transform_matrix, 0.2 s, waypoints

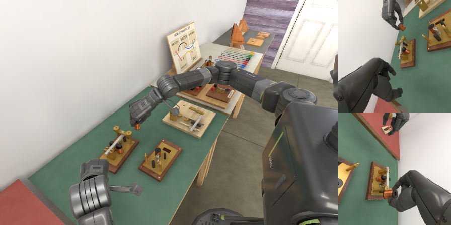R 575 -155 159, 37 -13 -92, 56 82 10, 12, tips 16 27 124, 15 64 125, 7 45 62, -10 42 56, -22 41 51. L 571 130 161, 33 2 -94, -45 88 -14, 25, tips 15 -19 124, 15 -74 125, 6 -44 75, -10 -40 66, -21 -39 60. Base. Camera 268 327 713, 23 -71 -66, -95 -32 0
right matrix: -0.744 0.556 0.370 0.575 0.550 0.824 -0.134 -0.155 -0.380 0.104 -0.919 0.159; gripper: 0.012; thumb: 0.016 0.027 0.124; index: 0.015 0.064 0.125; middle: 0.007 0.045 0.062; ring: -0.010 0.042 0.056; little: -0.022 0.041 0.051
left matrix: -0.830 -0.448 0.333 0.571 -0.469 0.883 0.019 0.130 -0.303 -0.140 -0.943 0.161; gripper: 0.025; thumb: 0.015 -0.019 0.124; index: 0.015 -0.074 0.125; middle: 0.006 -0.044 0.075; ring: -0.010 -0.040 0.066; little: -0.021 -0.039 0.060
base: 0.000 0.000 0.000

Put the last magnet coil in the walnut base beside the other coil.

right matrix: -0.813 0.445 0.376 0.524 0.449 0.890 -0.082 -0.137 -0.371 0.102 -0.923 0.150; gripper: 0.000; thumb: 0.016 0.041 0.120; index: 0.017 0.050 0.121; ring: -0.011 0.042 0.056; little: -0.021 0.041 0.052
left matrix: -0.829 -0.448 0.334 0.571 -0.469 0.883 0.020 0.130 -0.304 -0.140 -0.942 0.162; middle: 0.007 -0.043 0.074
